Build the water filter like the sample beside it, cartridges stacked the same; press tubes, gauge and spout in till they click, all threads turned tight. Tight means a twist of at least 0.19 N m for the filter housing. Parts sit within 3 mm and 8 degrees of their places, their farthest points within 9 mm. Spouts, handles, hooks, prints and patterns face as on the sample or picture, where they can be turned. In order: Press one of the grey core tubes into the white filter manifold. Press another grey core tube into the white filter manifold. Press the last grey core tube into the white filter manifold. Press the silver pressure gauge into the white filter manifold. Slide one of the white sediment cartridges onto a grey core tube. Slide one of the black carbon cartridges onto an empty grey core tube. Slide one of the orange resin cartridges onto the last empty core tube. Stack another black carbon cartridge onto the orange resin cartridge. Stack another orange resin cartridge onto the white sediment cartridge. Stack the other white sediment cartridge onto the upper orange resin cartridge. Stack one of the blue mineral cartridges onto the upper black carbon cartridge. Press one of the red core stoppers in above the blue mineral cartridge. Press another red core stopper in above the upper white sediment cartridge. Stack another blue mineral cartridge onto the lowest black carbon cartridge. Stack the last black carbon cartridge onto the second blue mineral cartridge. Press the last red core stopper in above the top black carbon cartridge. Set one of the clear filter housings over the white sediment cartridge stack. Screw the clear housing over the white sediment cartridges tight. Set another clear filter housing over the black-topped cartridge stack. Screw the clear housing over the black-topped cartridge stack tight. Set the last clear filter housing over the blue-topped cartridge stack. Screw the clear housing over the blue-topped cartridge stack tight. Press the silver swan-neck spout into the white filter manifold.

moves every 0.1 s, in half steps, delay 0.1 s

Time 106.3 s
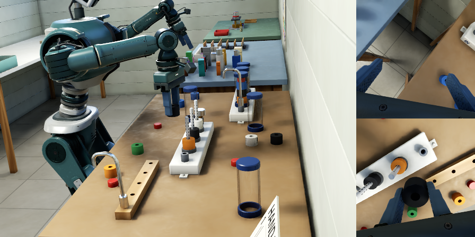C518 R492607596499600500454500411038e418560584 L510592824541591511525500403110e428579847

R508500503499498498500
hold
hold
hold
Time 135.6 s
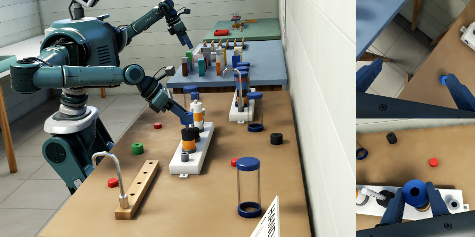C518 R501617601571571504506500400037e389567582 L510592824541591511525500403110e428579847

R500522500
R500512500
hold
hold
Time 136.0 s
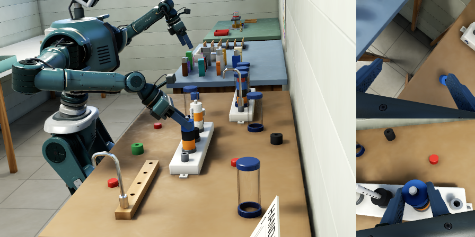C518 R501620601571570504506500400037e390567582 L510592824541591511525500403110e428579847

R500502500500502500520
R500500500
hold
hold
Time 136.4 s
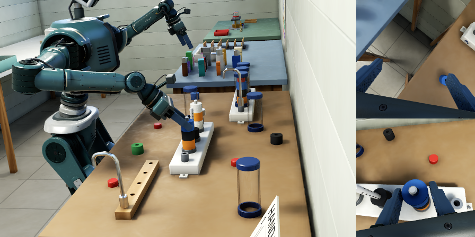C518 R501620601571570504505500400057e390567582 L510592824541591511525500403110e428579847

hold
hold
hold
R469502494500502509500
R438504488500506520500
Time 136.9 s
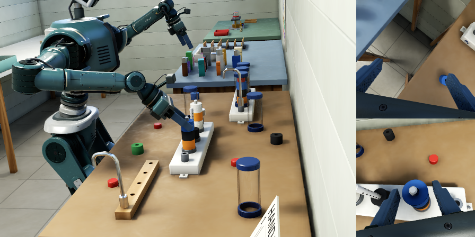C518 R498620600569572503505500400057e388567582 L510592824541591511525500403110e428579847

R412504484499508527500
R398506481498510531500e437502515 Le502500499
R392512473500510535500e436506519
R396516467502510534500
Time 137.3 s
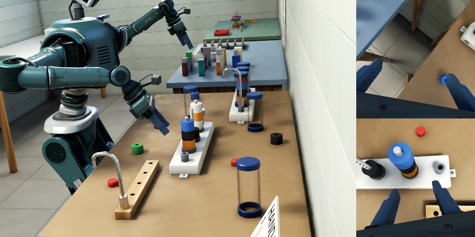C518 R474622595549587498496500400057e375567585 L510592824541591511525500403110e428579847

R403524458503512536500
R411530447503512536503
R417538436503512536500
R424542426505512535500
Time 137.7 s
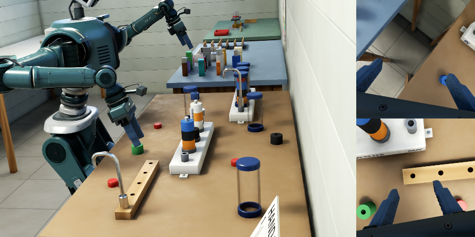C518 R457627585527596497488500401060e367566588 L510592824541591511525500403110e428579847

R430544426505510535500
R436542428506510533500e514502492
R450534441504508524500e513506494
R464524457502506519500
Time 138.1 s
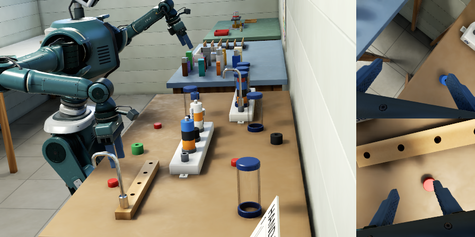C518 R443636570505600500481501402060e369566587 L510592824541591511525500403110e428580847

R481512478500504511500
R495504493
hold
hold
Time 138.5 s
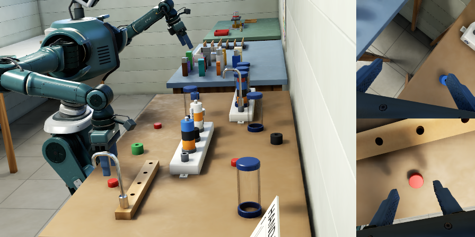C518 R441637567500600500479500402060e370566587 L510592824541591511525500403110e428580847

R499518498500500500491
R499536498500500500484
R499542498
R500538500
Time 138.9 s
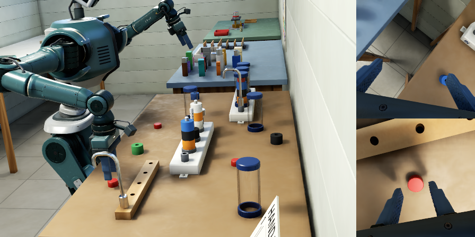C518 R440645567500600500479500402044e372566586 L510592824541591511525500403110e428580847

R500532500
R500524500
R500512500
hold
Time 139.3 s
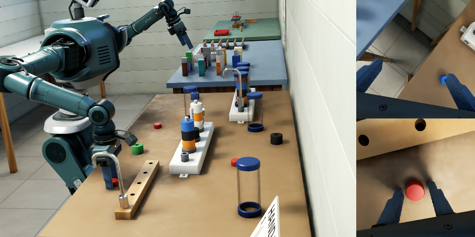C518 R440649567500600500479500402044e374566586 L510592824541591511525500403110e428580847

R500500500
R500500500500500500476
hold
hold
hold
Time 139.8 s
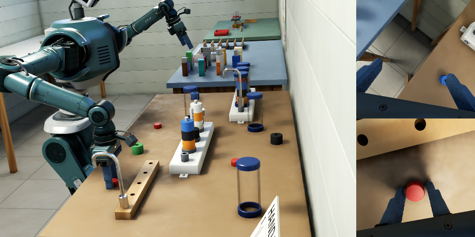C518 R440649567500600500479500402030e374566586 L510592824541591511525500403110e428580847

hold
hold
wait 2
R510472507
R523444514
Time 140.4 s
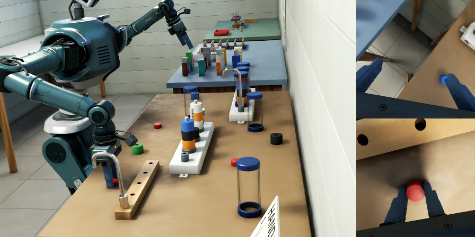C518 R441647567500600500479500402028e373565586 L510592824541591511525500403110e428580847

R550436528
R573442542
R584446546
R583446549
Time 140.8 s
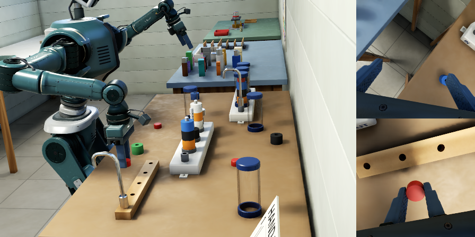C518 R455634575500600500479500402028e382566583 L510592824541591511525500403110e428580847

R584444548
R584444546
R584444548e585494493
R583444549e586486502 Le498496501
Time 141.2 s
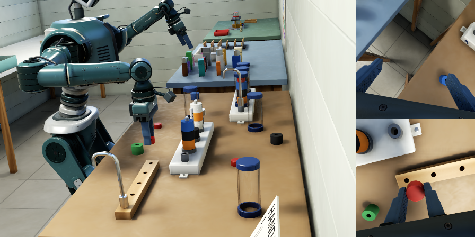C518 R476620587500600500479500402028e399566581 L510592824541591511525500403110e428579847

R584444548
R578446544
R564456537
R546470526
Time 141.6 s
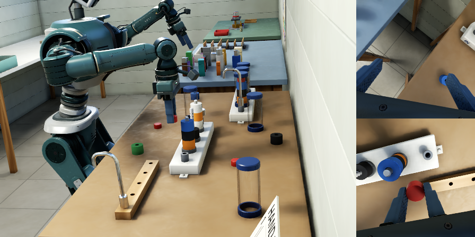C518 R492610596500600500479500402028e417563583 L510592824541591511525500403110e428579848

R523486514
hold
hold
hold
R500500500
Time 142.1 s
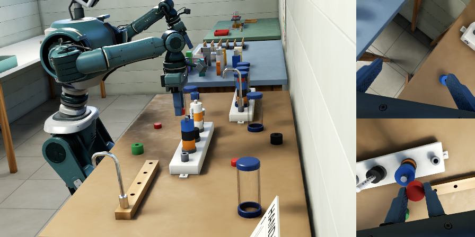C518 R494609597500600500479500402028e420562584 L510592824541591511525500403110e428579848

R503500501
R516500512
R528502525
R524512520
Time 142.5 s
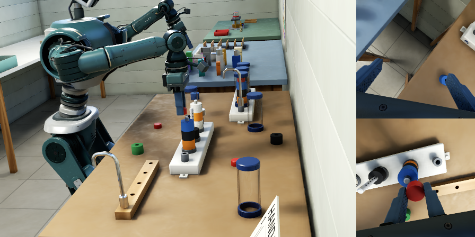C518 R498609600500600500479500402028e424562585 L510592824541591511525500403110e428579848

R510522509
R503526501500500500500
R500526500
R500526500
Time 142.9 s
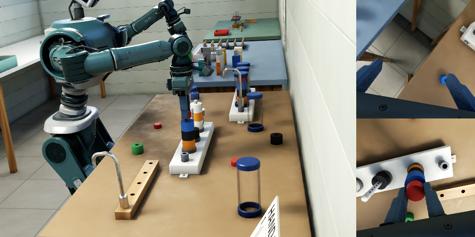C518 R498613601500600500479500402029e425563586 L510592824541591511525500403110e428579848

R500528500
R499524498
hold
hold
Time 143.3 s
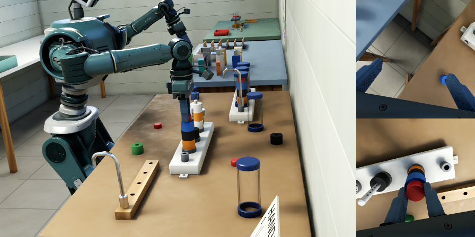C518 R498615601501600500479500402029e425564586 L510592824541590511525500403110e428579848

R499508498
R499502498501500502519
hold
hold
R500498500
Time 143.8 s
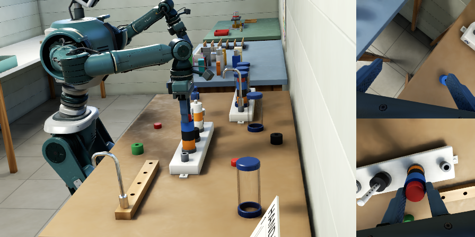C518 R498616601500600500479500402044e425564586 L510592824541591511525500403110e428579848

hold
hold
hold
R499470494 L501510471500510500497
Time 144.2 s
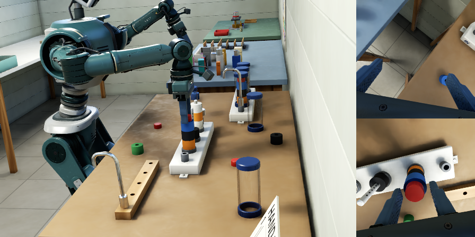C518 R498615601500600500479500402048e425564586 L510592824541591511525500403110e428579848

R498444481500500500503 L499520439500518500493
R495440450 L500526415499526498500e514492498
R492450418498498501504 L500530400499530498496e520486500
R490460402 L499532393501532497500e525474502
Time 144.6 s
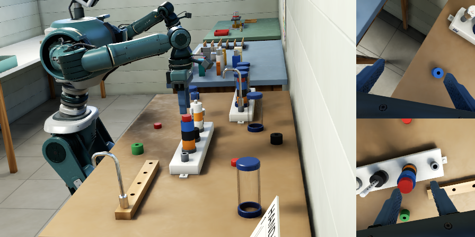C518 R497603588500600500480500402055e424561585 L510599804543590502504500400099e431577848

R489466396500500500504 L498534392499532498496
R491466395e503482503 L500532391499534498500
R491468401 L499530393499534498496
R492474418497500499500 L498532392499532498500
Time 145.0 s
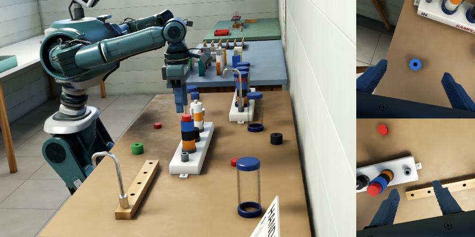C518 R495595566500600501480501402059e424558586 L509606780544590491479501402091e440567847

R495484443 L499534393499532498496
R498492470 L495532393498534496500
L488532394497534497496
L479532393497534499500
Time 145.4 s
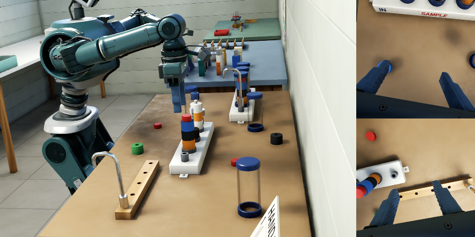C518 R494594560500600500480500402059e426556587 L507613757541589480456500410083e457556840

L472532397499532498495
L465532400498532496500
L457532401497534497496e575482432
L450530406497534499500e572486425
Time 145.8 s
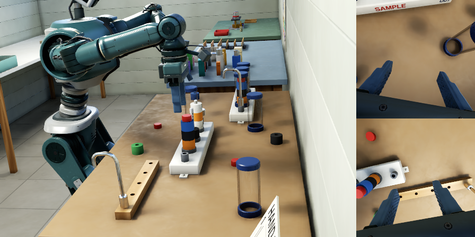C518 R494594560500600500480500402059e426556587 L500620737537588471437500422074e475551826

L448530407499532498496e572496416
L447532405497532499500e569508409
L448532407497532499496e561514405
L448530407497534499500e553520402
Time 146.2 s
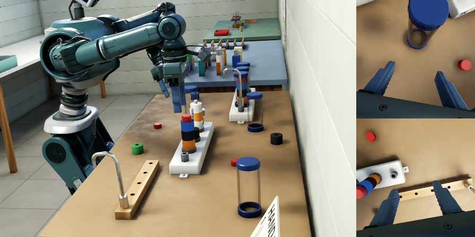C518 R494594560500600500480500402059e426556587 L488627717529588462420500440066e490551806

L446532406497534499496e546522395
L448532407497532499500
L448530411497530499500
L458524429497526499500
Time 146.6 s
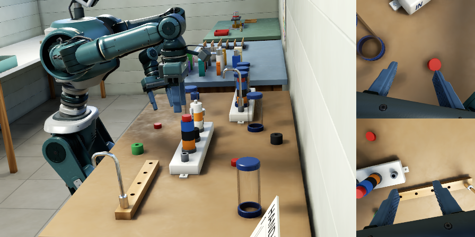C518 R494594560500600500480500402059e426556587 L476634697519587455408500461062e498558783

L471516449499518498500e509514446
L485508476500510500500e502504471
L497502493500504500497e500496491
L500500500498500501497
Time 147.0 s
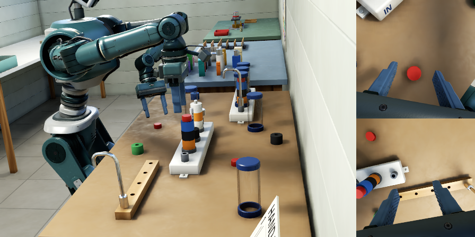C518 R494594560500600500480500402059e426556587 L471636690516587453405500469060e499559775

L501500502
hold
hold
hold
L500526500502500499487
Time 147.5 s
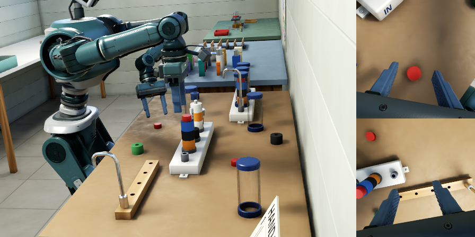C518 R494594561500600500480500402059e426556587 L471636690515586452405500469059e499559776

L498552501502500499485
L498554501500500500500
L498540501e501530497
L498520501e501510497
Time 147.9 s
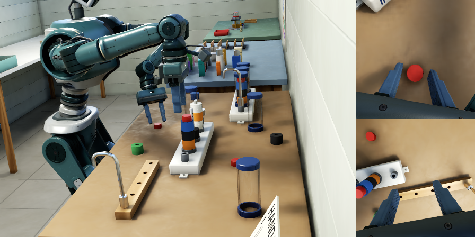C518 R494594561500600500480500402059e426556587 L471646690516587453405500469044e500568774

L498508501
hold
L500500500500500500476
hold
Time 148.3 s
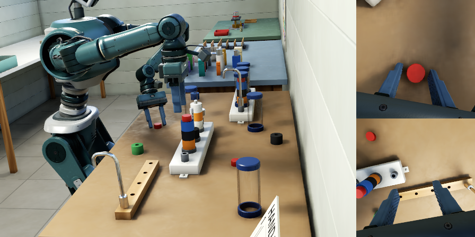C518 R494594561500600500480500402059e426556587 L471647690516587453405500469044e500568774

hold
hold
hold
hold
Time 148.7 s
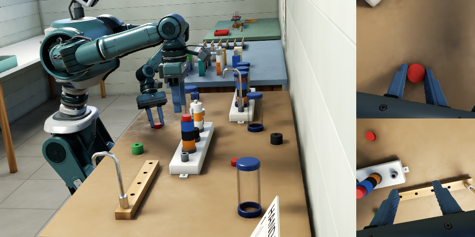C518 R494594561500600500480500402059e426556587 L471647690516587453405500469029e500568774

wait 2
L504474494
L511450486
L528440468
L543442448e496440471
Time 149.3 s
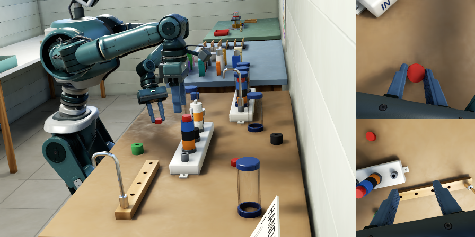C518 R494594561500600500480500402059e426556587 L474638687516587453405500469029e500561773

L551442438
L552442435
L551442438
L551440438
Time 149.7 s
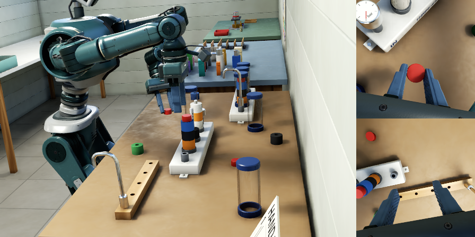C518 R494594561500600500480500402059e426556587 L485625673516587453405500469029e498551766

L551442438
L551442438
L550444441
L548446444
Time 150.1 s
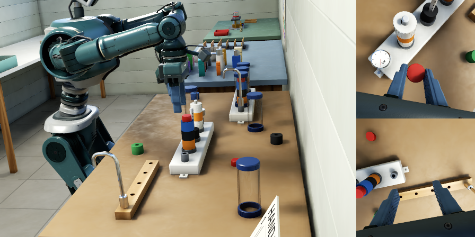C518 R494594560500600500480500402059e426556587 L496613659515587453405500469029e496547758

L537458455
L525470467
L514486483
hold
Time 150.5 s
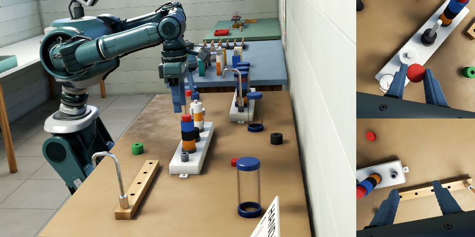C518 R494594560500600500480500402059e426556587 L502606652516587453405500469029e495547753

hold
hold
L514500487
L526500475
L527506473
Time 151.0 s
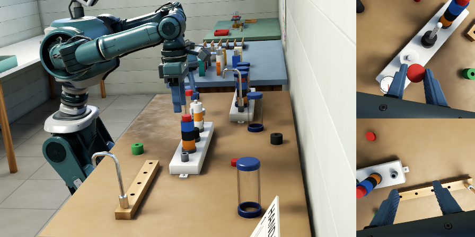C518 R494594561500600500480500402059e426556587 L504606650516587453405500469029e495548750

L522512480
L512516488
L505518496
L500522500
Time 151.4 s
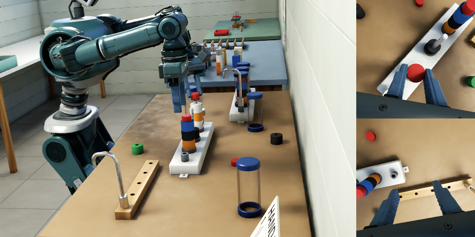C518 R494594561500600500480500402059e426556587 L508609646516587453405500469029e495551747

L500522500
L500522500
L501528502
L501524502
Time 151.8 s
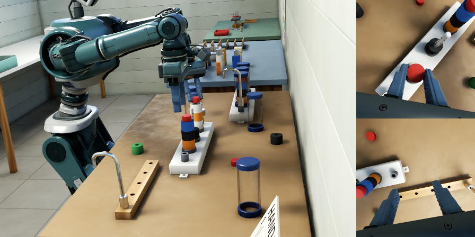C518 R494594561500600500480500402059e426556587 L508612646516586452405500469029e495553747

hold
hold
L501508502
L501502502503500501518
L501500502
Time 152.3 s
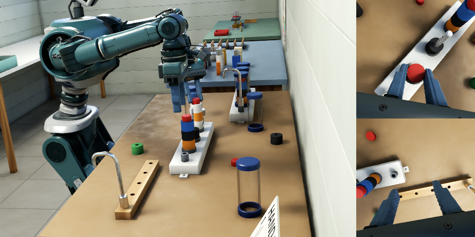C518 R494594561500600500480500402059e426556586 L508613646516586452405500469030e495553747

hold
hold
hold
hold
